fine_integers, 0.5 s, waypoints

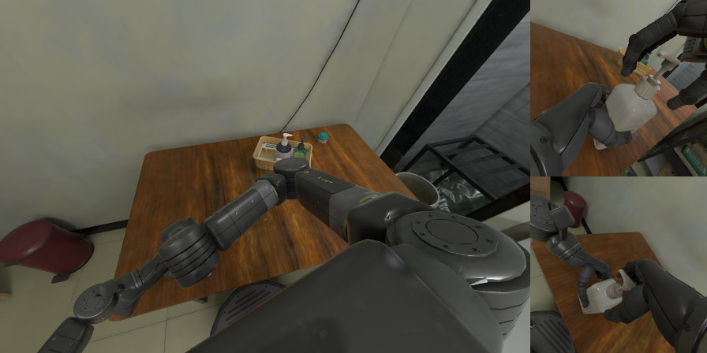R 285 75 173, 0 0 -100, 94 33 0, 70, tips 15 5 124, 21 90 125, 3 90 125, -12 89 122, -28 91 108. L 289 78 80, -39 -82 -42, -90 43 0, 60, tips 14 -7 124, 21 -82 125, 4 -82 125, -12 -82 121, -27 -79 109. Base. Head -28 50. Camera 69 -34 656, 55 -30 -78, -47 -88 1
28511,7531,17324,-18206,-25596,24,6982,1527,494,12444,2131,8994,12504,348,8958,12549,-1231,8923,12211,-2777,9145,10813,28888,7766,7992,11124,-17577,7134,6036,1419,-696,12428,2131,-8232,12514,441,-8234,12495,-1193,-8183,12122,-2745,-7912,10873,0,0,0,-4878,8712

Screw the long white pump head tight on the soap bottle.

28628,7532,17359,-13990,-28133,52,7079,1533,422,12439,2149,9030,12492,353,9011,12548,-1227,8993,12205,-2742,9258,10771,28880,7752,7964,11103,-17605,7189,4536,1321,-3833,11927,2093,-6628,12316,415,-7341,12415,-1220,-7730,12083,-2741,-7835,10907,-16,62,-5,-4940,8666
